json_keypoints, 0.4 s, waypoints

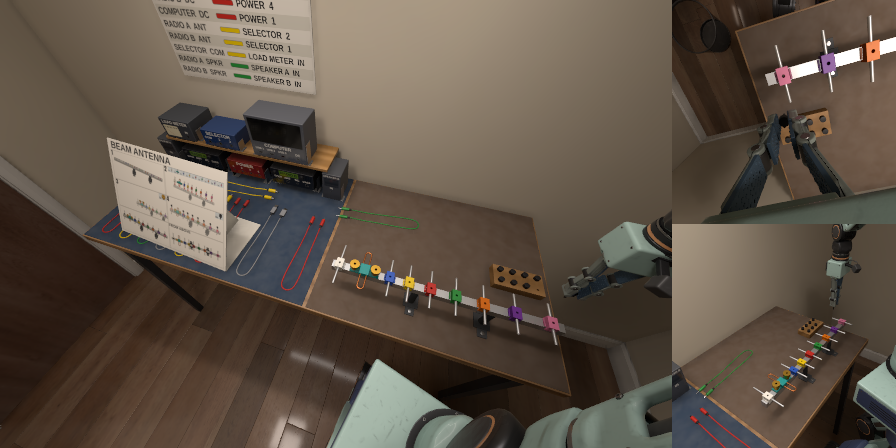R 449 -134 175, 1 0 -100, -26 96 -1, 13. Head 33 52. Camera -17 176 675, 52 34 -78, 55 -84 0
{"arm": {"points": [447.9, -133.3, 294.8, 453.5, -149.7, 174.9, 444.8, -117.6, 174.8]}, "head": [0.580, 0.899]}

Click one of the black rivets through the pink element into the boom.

{"arm": {"points": [394.5, -134.7, 283.3, 397.8, -144.7, 163.3, 392.4, -124.9, 163.3]}, "head": [0.577, 0.899]}
